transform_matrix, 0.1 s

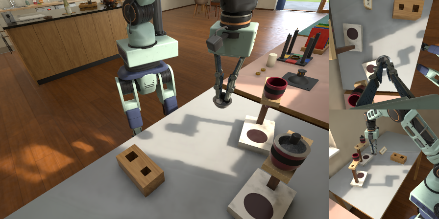R 579 57 1059, -3 3 -100, -80 -60 1, 12. Base. Camera 914 -264 1342, -74 29 -61, 42 91 -7
matrix: 0.601 -0.799 -0.034 0.579 -0.798 -0.602 0.029 0.057 -0.044 0.010 -0.999 1.059; gripper: 0.012
base: 0.000 0.000 0.000

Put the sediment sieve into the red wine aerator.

matrix: 0.600 -0.799 -0.042 0.591 -0.798 -0.602 0.038 0.097 -0.056 0.011 -0.998 1.089; gripper: 0.000
